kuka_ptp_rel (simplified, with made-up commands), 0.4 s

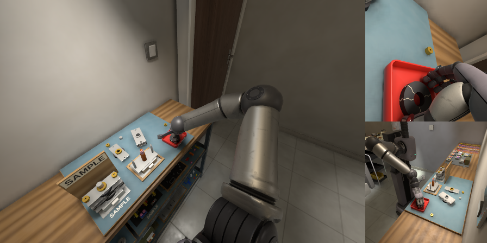R joints 149 56 3 112 59 40 -87, 489 -351 44, 0 0 -100, 86 -51 0, 61, tips 13 3 105, 18 76 105, 4 76 105, -11 76 102. Torso joints 764. Base. Camera 112 -60 584, 54 -51 -67, -69 -73 0

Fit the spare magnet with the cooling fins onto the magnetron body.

PTP_REL {A1 -7.73, A2 -12.29, A3 12.91, A4 -6.83, A5 15.78, A6 12.91, A7 11.11}
GRIP(68.1)
SET_thumb({thumb_x -0.1, thumb_y -4.4, thumb_z 0.0})
SET_index({index_x 0.8, index_y 2.7, index_z 0.1})
SET_middle({middle_x -0.1, middle_y 3.0, middle_z 0.0})
SET_ring({ring_x 0.0, ring_y 3.8, ring_z 0.0})
